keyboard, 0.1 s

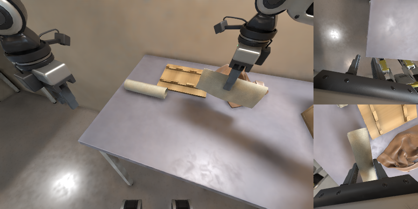R 226 254 318, -1 100 1, 52 0 85, 43. L -246 263 242, 0 100 0, 89 0 -45, 33. Base. Head 0 49. Camera 396, 0 75 66, 100 0 0

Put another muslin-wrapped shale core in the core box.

R> d19 r6 s11 e2 x9
